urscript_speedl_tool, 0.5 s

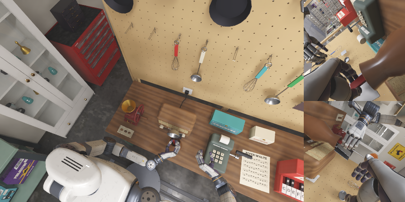R 229 1041 131, 17 15 97, -98 0 17, 44, tips 15 17 124, 21 76 125, 4 76 125, -13 76 122, -28 79 109. L 43 1135 222, 32 4 95, -95 0 32, 17, tips 16 -32 125, 21 -64 125, 4 -63 125, -13 -58 121, -28 -61 109. Camera 1392, -9 90 43, 100 10 0

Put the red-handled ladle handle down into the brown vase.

speedl(in_tool([0.000, 0.000, 0.000, 0.00, 0.00, 0.00]), a=5) # right
rq_move(138) # right
set_thumb([0.000, 0.000, 0.000]) # right
set_index([0.000, 0.000, 0.000]) # right
set_middle([0.000, 0.000, 0.000]) # right
set_ring([0.000, 0.000, 0.000]) # right
set_little([0.000, 0.000, 0.000]) # right
speedl(in_tool([0.017, 0.001, -0.002, 0.00, 0.00, 0.00]), a=5) # left
rq_move(189) # left
set_thumb([0.001, 0.042, 0.010]) # left
set_index([0.001, -0.028, 0.006]) # left
set_middle([-0.001, -0.022, 0.005]) # left
set_ring([0.000, -0.010, 0.000]) # left
set_little([-0.002, -0.011, 0.000]) # left
